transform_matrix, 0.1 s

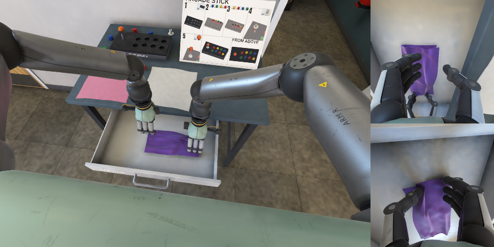R 442 8 734, -24 1 -97, -97 1 24, 43, tips 0 -30 144, 23 30 146, 0 30 146, -23 30 146. L 481 214 801, -1 0 -100, 100 -1 -1, 44, tips 0 32 145, 23 -30 147, 0 -30 147, -23 -31 147. Base. Head 8 60. Camera 121 11 1475, 49 7 -87, 14 -99 0
right matrix: -0.010 -0.971 -0.238 0.442 -1.000 0.008 0.012 0.008 -0.010 0.238 -0.971 0.734; gripper: 0.043; thumb: 0.000 -0.030 0.144; index: 0.023 0.030 0.146; middle: 0.000 0.030 0.146; ring: -0.023 0.030 0.146
left matrix: 0.015 1.000 -0.007 0.481 1.000 -0.015 -0.003 0.214 -0.003 -0.007 -1.000 0.801; gripper: 0.044; thumb: 0.000 0.032 0.145; index: 0.023 -0.030 0.147; middle: 0.000 -0.030 0.147; ring: -0.023 -0.031 0.147
base: 0.000 0.000 0.000
head: 0.139 1.045

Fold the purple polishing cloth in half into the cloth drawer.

right matrix: -0.011 -0.970 -0.241 0.449 -1.000 0.009 0.011 0.009 -0.008 0.241 -0.970 0.732; gripper: 0.047; thumb: 0.000 -0.035 0.145; index: 0.023 0.030 0.147; ring: -0.023 0.030 0.147
left gripper: 0.045; thumb: 0.000 0.033 0.145; middle: 0.000 -0.031 0.146; ring: -0.023 -0.030 0.147
head: 0.137 1.042
